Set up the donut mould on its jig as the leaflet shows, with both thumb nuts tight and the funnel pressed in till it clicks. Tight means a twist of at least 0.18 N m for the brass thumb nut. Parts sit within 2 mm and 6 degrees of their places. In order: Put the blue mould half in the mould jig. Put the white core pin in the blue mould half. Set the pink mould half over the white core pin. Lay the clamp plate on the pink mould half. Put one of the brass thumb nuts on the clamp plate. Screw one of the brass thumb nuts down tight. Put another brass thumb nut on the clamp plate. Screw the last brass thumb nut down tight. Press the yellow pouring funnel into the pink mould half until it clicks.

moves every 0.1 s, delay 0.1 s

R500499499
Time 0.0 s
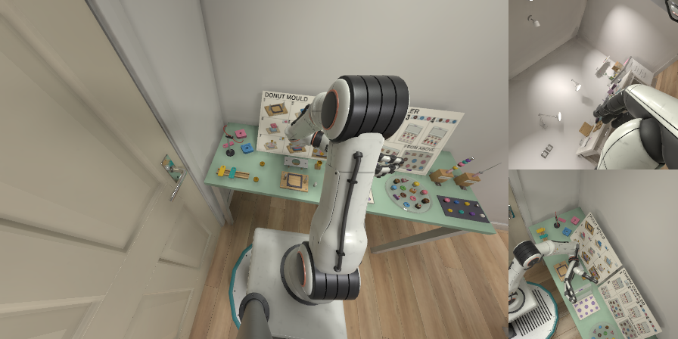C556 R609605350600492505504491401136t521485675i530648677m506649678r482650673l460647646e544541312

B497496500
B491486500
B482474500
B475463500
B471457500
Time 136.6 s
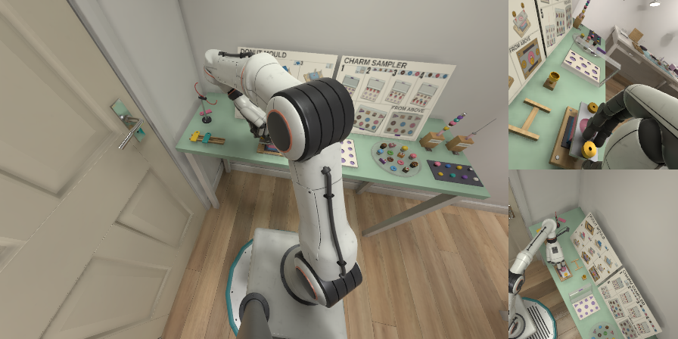C556 R509625382506600498591494459033t517540676i534594678m508593677r486559584l469556578e520539303

Rt503500500i499500500r500499506l501500502
Rt502500500i500497500r500501505l500500502
Ri501497500r500500503l500500502
Ri501498500r500500503l500500502
Rl500500502
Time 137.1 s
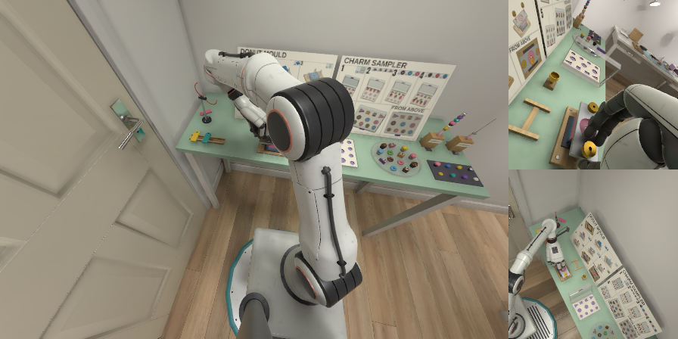C556 R509625382506600498591494459033t521539676i534594678m508593677r486557593l469556582e520539303

Rt500503500i500501500m501496500l501499503
Rm501496501
Rt500503500m500496500
Rt500503500m500496500
Rm500495500
Rt500503500m500496500
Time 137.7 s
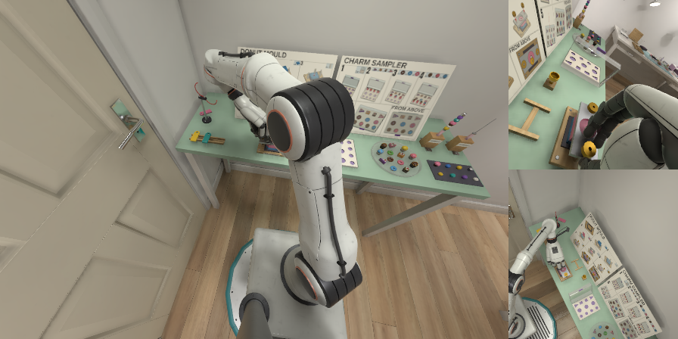C556 R509625382506600498591494459026t521544676i534595678m509587677r486557594l470555584e520539303

Rt500503500m500501500
Rm500501500
Rt500504499i500497500m500496499r500500499
Rt501517495i499491498m499489497r500501496l500501497
Rt503529489i498485495m499484493r500500496l501500496
Rt503531487i498486495m499484492r500500496l501501496
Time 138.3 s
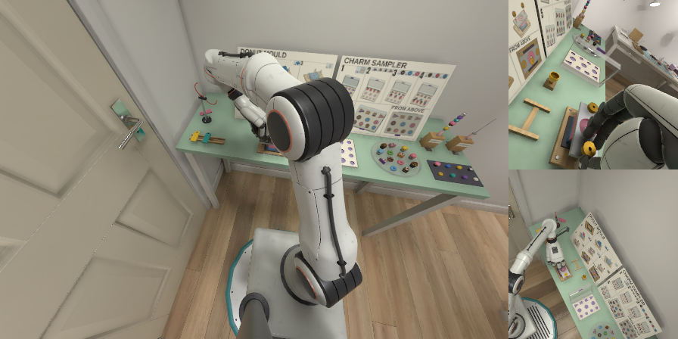C556 R509625382506600497591494460018t522548676i533589677m509585678r486557591l470556582e520539303

Rt503531488i499490497m499482492r500500496l501501496
R502499498r500500496
R502499498500503500500r500501496l500501497
R502499498500509500500t503531488r499501496l500501497
R502499498500514500500
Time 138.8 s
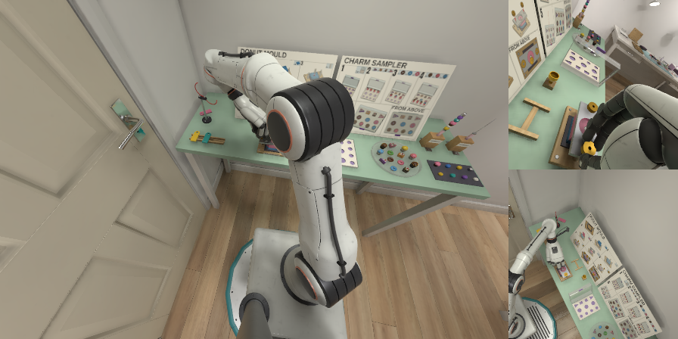C556 R509625382506600497590494457015t522549676i534586676m508583677r486558585l470557577e520540304

R501499498500517500500m500485493r499501496l500501497
R501499498500517500500
R501500498500517500500
R501500498500515500500i497490497m499487494r500502498l500501499
R501499498500511500500
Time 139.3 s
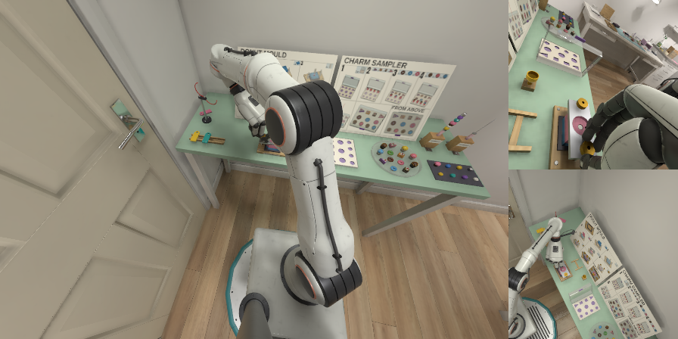C556 R509625381505600496573493432014t520549675i534587676m509581677r486559581l469559573e520544311

R501499499500507500500
hold
Rt506530488i498487496m500492496r500501499
R503499498
hold
hold
